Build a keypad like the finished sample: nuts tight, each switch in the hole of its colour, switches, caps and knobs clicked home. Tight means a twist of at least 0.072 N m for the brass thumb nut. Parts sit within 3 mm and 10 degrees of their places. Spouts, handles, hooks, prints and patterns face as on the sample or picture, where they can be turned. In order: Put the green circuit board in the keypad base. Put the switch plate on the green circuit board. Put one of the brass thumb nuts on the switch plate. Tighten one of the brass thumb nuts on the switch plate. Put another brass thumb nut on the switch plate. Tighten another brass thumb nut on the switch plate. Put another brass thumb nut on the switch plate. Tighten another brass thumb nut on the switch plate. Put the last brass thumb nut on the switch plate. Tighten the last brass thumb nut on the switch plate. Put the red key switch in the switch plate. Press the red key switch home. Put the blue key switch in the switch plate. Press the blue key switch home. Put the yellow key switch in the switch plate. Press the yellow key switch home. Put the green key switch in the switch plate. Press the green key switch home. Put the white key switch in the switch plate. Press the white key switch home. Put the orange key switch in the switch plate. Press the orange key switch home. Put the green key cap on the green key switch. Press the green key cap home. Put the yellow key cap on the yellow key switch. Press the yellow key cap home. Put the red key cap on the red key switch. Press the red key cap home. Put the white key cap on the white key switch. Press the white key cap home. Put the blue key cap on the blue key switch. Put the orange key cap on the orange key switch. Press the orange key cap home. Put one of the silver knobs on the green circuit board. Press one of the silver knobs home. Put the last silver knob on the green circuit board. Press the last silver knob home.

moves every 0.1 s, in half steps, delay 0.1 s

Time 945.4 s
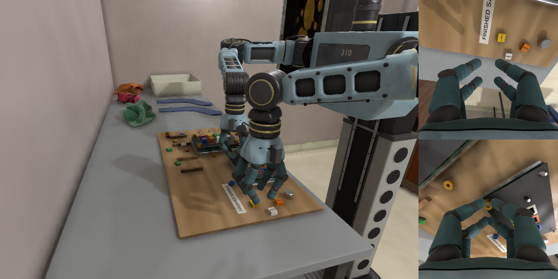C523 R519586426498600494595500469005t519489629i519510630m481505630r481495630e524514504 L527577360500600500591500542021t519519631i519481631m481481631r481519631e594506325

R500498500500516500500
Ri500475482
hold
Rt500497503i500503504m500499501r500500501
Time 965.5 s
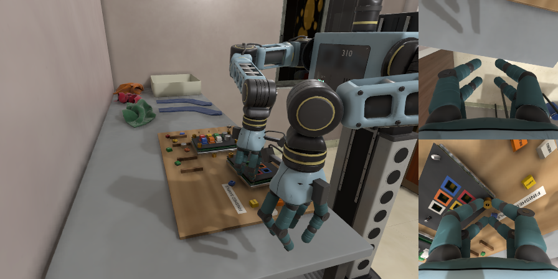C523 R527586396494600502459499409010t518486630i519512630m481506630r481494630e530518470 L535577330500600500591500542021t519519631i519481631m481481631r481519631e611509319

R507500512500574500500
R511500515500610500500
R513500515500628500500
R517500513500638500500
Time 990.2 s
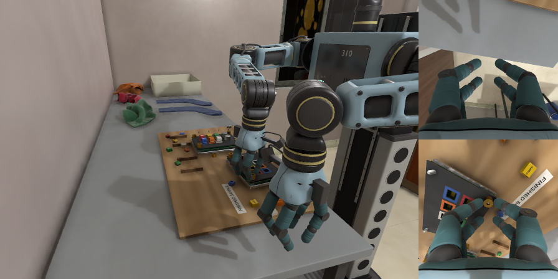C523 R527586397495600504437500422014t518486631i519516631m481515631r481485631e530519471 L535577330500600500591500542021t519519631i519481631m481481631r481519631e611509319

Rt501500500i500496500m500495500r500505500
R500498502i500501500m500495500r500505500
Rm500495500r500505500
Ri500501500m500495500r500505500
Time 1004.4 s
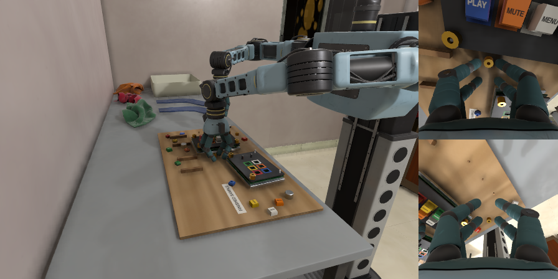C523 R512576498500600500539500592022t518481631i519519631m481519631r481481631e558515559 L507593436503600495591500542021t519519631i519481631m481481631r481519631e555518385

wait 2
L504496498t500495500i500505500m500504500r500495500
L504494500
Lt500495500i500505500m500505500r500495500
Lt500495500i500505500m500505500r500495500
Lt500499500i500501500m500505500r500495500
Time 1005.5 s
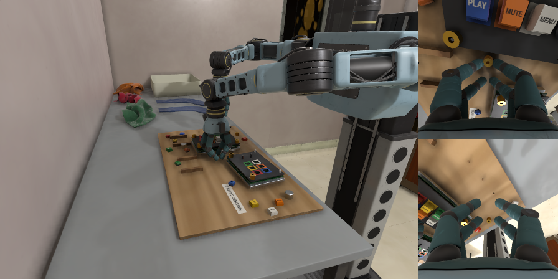C523 R512576498500600500539500592022t518481631i519519631m481519631r481481631e558515559 L507593436503600495591500542013t519514632i519485632m481491631r481508631e555518384

Lt500497499i500504499m500501499r500498499
Lt500494498i500509497m500505497r500494497
Lt500491496i500513494m500510494r500489494
Lt500491496i500515494m500512494r500488494
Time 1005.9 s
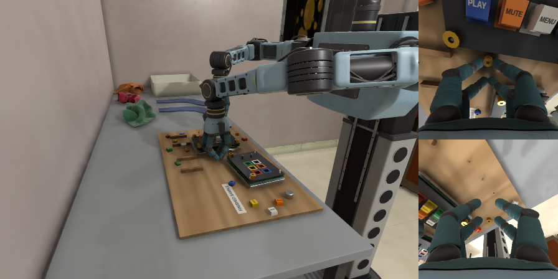C523 R512576498500600500539500592022t518481631i519519631m481519631r481481631e558515559 L507593436503600495591500542011t519513631i519486631m481493630r481506631e555518384

hold
hold
hold
L504486498500488502500
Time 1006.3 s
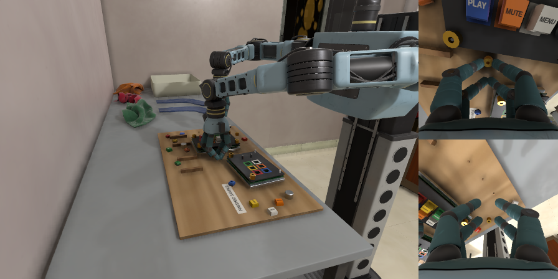C523 R512576498500600500539500592022t518481631i519519631m481519631r481481631e558515559 L507593436503600495591500542009t519512631i519486631m481494630r481505630e555518384

L508474499500474502500
L516458499500446500500
L524450496500420500500e503466480
L535448491500398500500e502458472
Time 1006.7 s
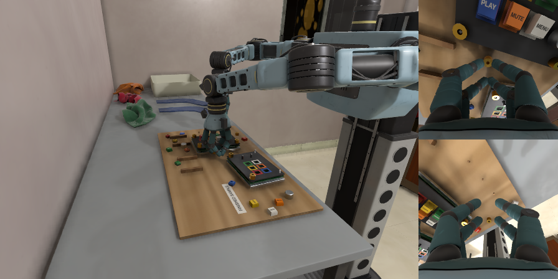C523 R512576498500600500539500592022t518481631i519519631m481519631r481481631e558515559 L509587436503600495577500564009t519512631i519486631m481494630r481505630e555514382

L543450485500384500500
L551458480500376500500
L554464476502372500500
L556472476502370500500
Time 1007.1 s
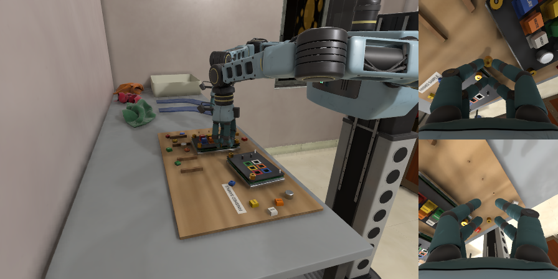C523 R512576498500600500539500592022t518481631i519519631m481519631r481481631e558515559 L516580434505600499520500598009t519512631i519486631m481494630r481505630e557507374

L554478474502370498500
L552486472500370498500
L548490468500370498500e523466452
L546494467500370498500e523464458
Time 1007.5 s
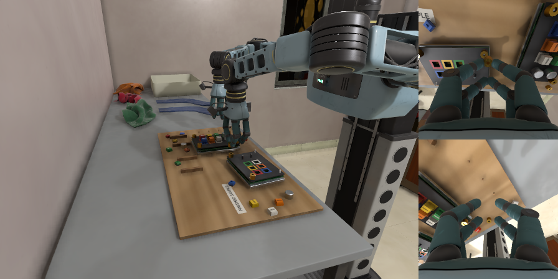C523 R512576498500600500539500592022t518481631i519519631m481519631r481481631e558515559 L524577430504600503448499586009t519512631i519486631m481494630r481505630e560502364

L544494465502370498500
L541496463502370498500
L539498459500370500500
L539500455500370498500
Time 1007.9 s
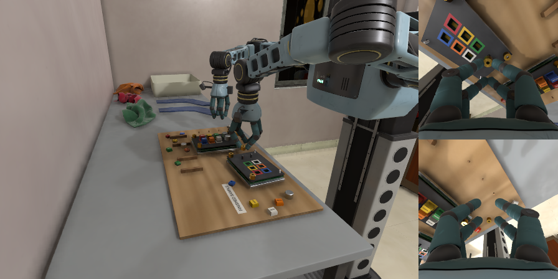C523 R512576498500600500539500592022t518481631i519519631m481519631r481481631e558515559 L531577424501600506404499528009t519512631i519486631m481494630r481505630e565496357

L539502451500370500500
L538502449500370498500e534466465
L540504445500370500500e536464469
L540506443500372500500e538466469
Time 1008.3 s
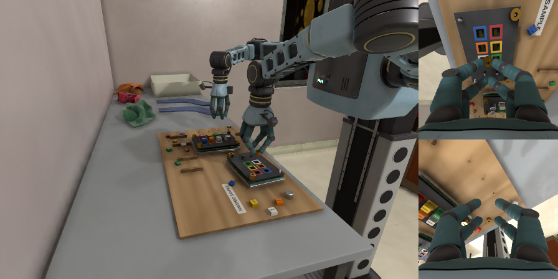C523 R512576498500600500539500592022t518481631i519519631m481519631r481481631e558515559 L536577415497600505410499456009t519512631i519486631m481494630r481505630e570490351

L542508441500374500500e538472469
L540510445502384498500e534478473
L535512451502398498500
L527516462500420498500
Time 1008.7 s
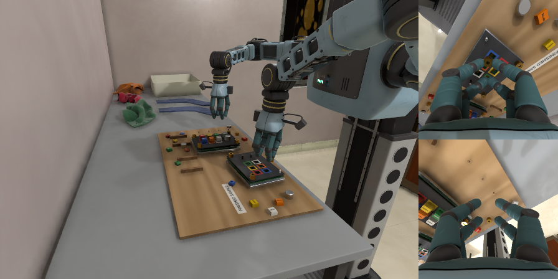C523 R512576498500600500539500592022t518481631i519519631m481519631r481481631e558515559 L542579406494600503458500409009t519512631i519486631m481494630r481505630e577486346

L518518475500440500500
L511516485500464500500
L506512494
hold
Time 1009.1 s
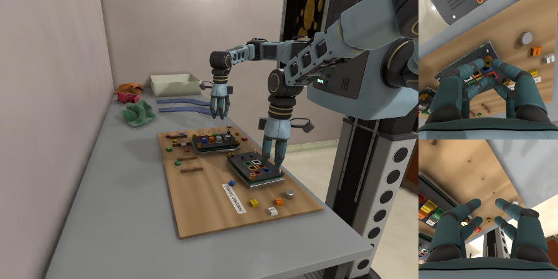C523 R512576498500600500539500592022t518481631i519519631m481519631r481481631e558515559 L544582403494600501484500401009t519512631i519486631m481494630r481505630e578486345

hold
hold
hold
L510500499
L516502499
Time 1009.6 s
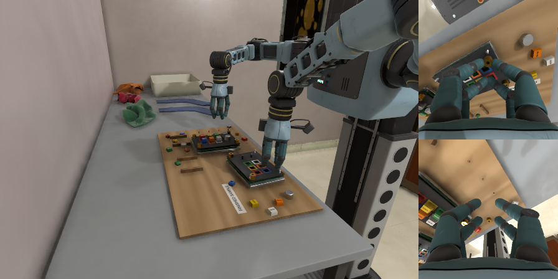C523 R512576498500600500539500592022t518481631i519519631m481519631r481481631e558515559 L545582403494600501484500401009t519512631i519486631m481494630r481505630e577486345

L518504499
L514504499
L508504497
L506504498
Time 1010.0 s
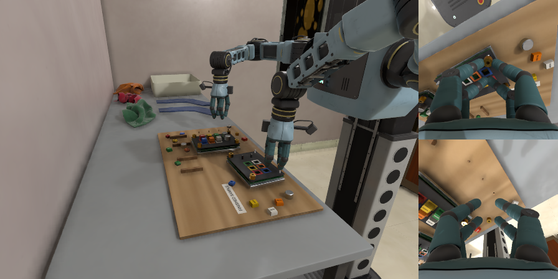C523 R512576498500600500539500592022t518481631i519519631m481519631r481481631e558515559 L547583403494600501484500401009t519512631i519486631m481494630r481505630e578486344

hold
hold
L502500500
hold
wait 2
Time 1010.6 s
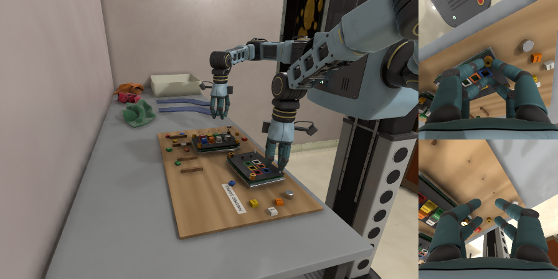C523 R512576498500600500539500592022t518481631i519519631m481519631r481481631e558515559 L547583403494600501484500401009t519512631i519486631m481494630r481505630e578486344

hold
L502500500
L500502500
L500506500
L502510500
L502512500
L502510500
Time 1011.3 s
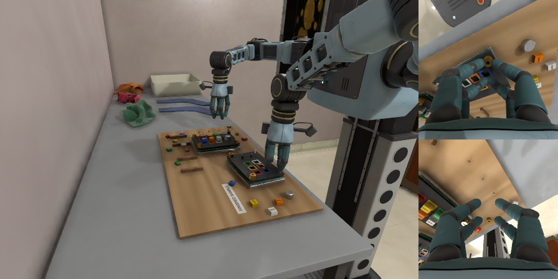C523 R512576498500600500539500592022t518481631i519519631m481519631r481481631e558515559 L547585403494600501484500401009t519512631i519486631m481494630r481505630e577487345

L502506500
hold
hold
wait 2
L502500506498538500500
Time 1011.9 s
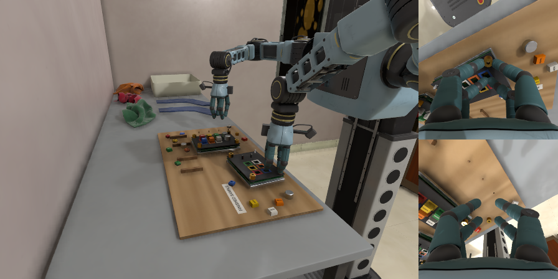C523 R512576498500600500539500592022t518481631i519519631m481519631r481481631e558515559 L547585403494600501484500401009t519513631i519487631m481494630r481505630e576487345

L505500512498578500500
L509500517500614500500
L513500517500630500500e496512496
L519500517500638500500e498510496
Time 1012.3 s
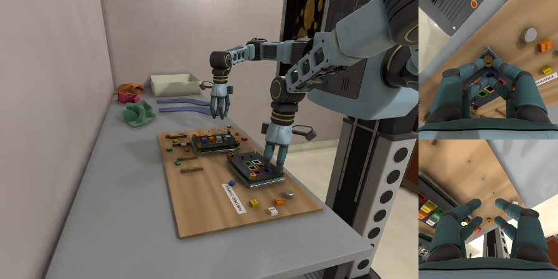C523 R512576498500600500539500592022t518481631i519519631m481519631r481481631e558515559 L547586405495600503444500417009t519513631i519487631m481494630r481505630e576489344

L521500512500642500500e498510496
L525500508500642500500e500514494
L526500504500644500500e501514492
L526500500500644500500e501514490
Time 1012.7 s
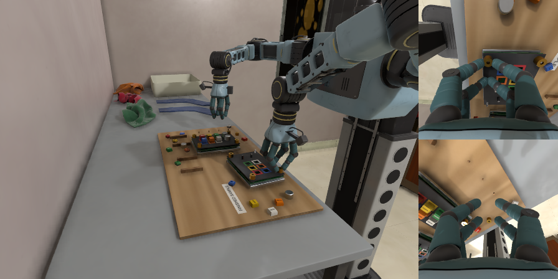C523 R512576498500600500539500592022t518481631i519519631m481519631r481481631e558515559 L551586407499600505401500483009t519513631i519487631m481494630r481505630e576490344

L526500496500644500500e503512490
L525500490500644500500e505510488
L523500486500644500500e505510490
L519500483500644500500e507510487
